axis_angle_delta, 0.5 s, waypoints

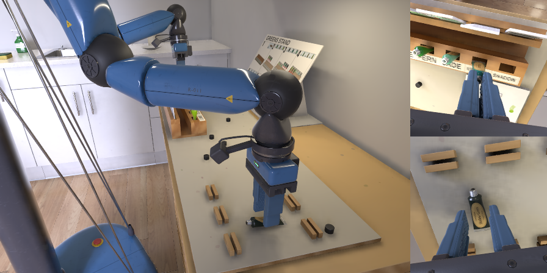R 307 -590 39, 0 0 -100, 33 94 0, 32. L 517 72 139, -6 -17 -98, 36 91 -18, 8. Base. Camera -3 -861 387, 50 75 -43, 83 -56 -3

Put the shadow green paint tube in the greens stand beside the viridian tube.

right position: 0.1 0.0 -1.6; rotation: -0.55 -0.46 -0.70 0.2; gripper: 2.9
left position: -0.4 -1.1 -1.6; rotation: 0.94 -0.35 0.00 9.1; gripper: 0.0
base: 0.0 0.0 0.0
